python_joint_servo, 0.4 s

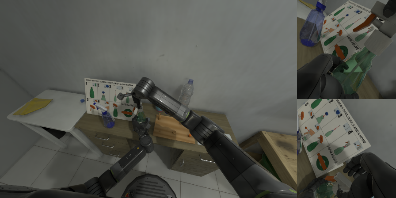R joints 60 -2 -60 87 30 -86 38, 483 131 237, 0 -1 -100, 87 50 0, 40, tips 15 19 125, 21 74 125, 4 74 126, -13 75 122, -27 77 109. L joints 6 5 -41 89 -65 -69 159, 494 110 73, 91 -18 -37, -20 -98 -1, 62, tips 18 -12 124, 22 -89 126, 5 -89 125, -12 -91 122, -27 -87 109. Torso joints 343. Base. Head 7 44. Camera 77 10 689, 71 9 -70, 12 -99 0
right.servo_j([1.051, -0.032, -1.049, 1.519, 0.525, -1.505, 0.663])
right.gripper.move(0.040)
right.move_thumb(0.015, 0.019, 0.125)
right.move_index(0.021, 0.074, 0.125)
right.move_middle(0.004, 0.074, 0.126)
right.move_ring(-0.013, 0.075, 0.122)
right.move_little(-0.027, 0.077, 0.109)
left.servo_j([0.106, 0.084, -0.712, 1.556, -1.132, -1.209, 2.782])
left.gripper.move(0.062)
left.move_thumb(0.018, -0.012, 0.124)
left.move_index(0.022, -0.089, 0.126)
left.move_middle(0.005, -0.089, 0.125)
left.move_ring(-0.012, -0.091, 0.122)
left.move_little(-0.027, -0.087, 0.109)
torso.move(0.343)
base.move(0.000, 0.000, 0.000)
head.move(0.121, 0.762)

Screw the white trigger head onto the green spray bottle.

right.servo_j([1.048, 0.001, -1.024, 1.572, 0.570, -1.454, 0.597])
right.move_thumb(0.016, 0.019, 0.125)
left.servo_j([0.103, 0.085, -0.710, 1.549, -1.123, -1.204, 2.792])
left.gripper.move(0.047)
left.move_thumb(0.018, -0.043, 0.118)
left.move_index(0.021, -0.080, 0.127)
left.move_middle(0.004, -0.073, 0.123)
left.move_ring(-0.012, -0.086, 0.122)
left.move_little(-0.027, -0.086, 0.110)
